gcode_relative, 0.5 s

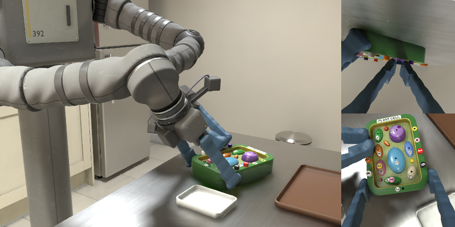R 710 -57 24, 15 55 -82, 96 -26 0, 111. L 683 29 56, 86 8 -50, -9 100 1, 9. Camera 1066 -623 315, -61 75 -26, 77 63 0

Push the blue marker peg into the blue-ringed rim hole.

T1 G91 G1 X0.0 Y0.0 Z0.0 A0.0 B0.0 C0.0 S102.9
T2 G91 G1 X-0.5 Y-0.3 Z-0.6 A-0.2 B0.2 C0.1 S13.8
